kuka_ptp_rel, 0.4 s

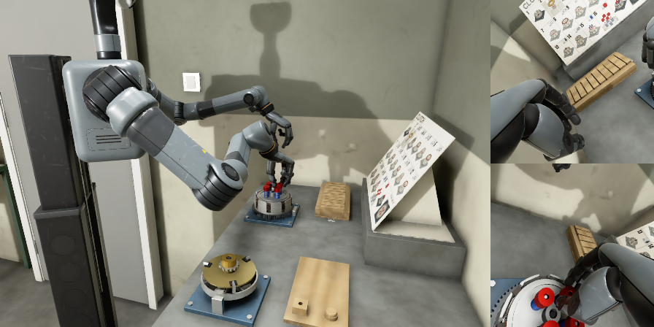R joints 41 25 -61 102 18 -73 54, 553 53 116, 0 0 -100, 93 36 0, 15, tips 23 31 123, 25 64 125, 6 62 125, -14 42 57. L joints 29 54 -23 104 60 -68 4, 626 255 204, 0 1 -100, -86 51 0, 13, tips 17 -32 124, 25 -62 124, 6 -61 124, -13 -40 66. Torso joints 716. Base. Camera 194 -963 524, 22 93 -30, 97 -23 -1

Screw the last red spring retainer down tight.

R: PTP_REL {A1 -0.07, A2 0.16, A3 0.09, A4 0.20, A5 0.07, A6 -0.04, A7 -0.06}
R: GRIP(21.4)
R: SET_thumb({thumb_x 0.2, thumb_y -4.2, thumb_z 0.4})
R: SET_index({index_x 0.2, index_y 2.2, index_z -0.2})
R: SET_middle({middle_x 0.0, middle_y 4.8, middle_z -0.5})
L: PTP_REL {A1 0.11, A2 -0.16, A3 -0.19, A4 0.04, A5 -0.23, A6 -0.03, A7 0.22}
L: GRIP(12.9)
SET_base({forward 0.0, left 0.0, turn_left 0.05})
